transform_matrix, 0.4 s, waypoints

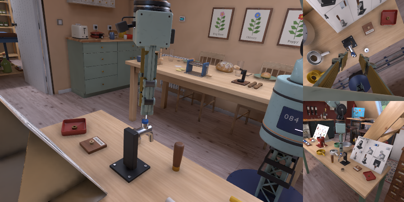R 829 -313 204, 0 0 -100, -61 -79 0, 50. Camera 1210 48 421, -69 -62 -37, -68 73 7
matrix: 0.794 -0.608 0.002 0.829 -0.608 -0.794 0.001 -0.313 0.001 -0.002 -1.000 0.204; gripper: 0.050

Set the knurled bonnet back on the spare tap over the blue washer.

matrix: 0.698 -0.716 -0.002 0.796 -0.716 -0.698 0.002 -0.366 -0.002 0.000 -1.000 0.203
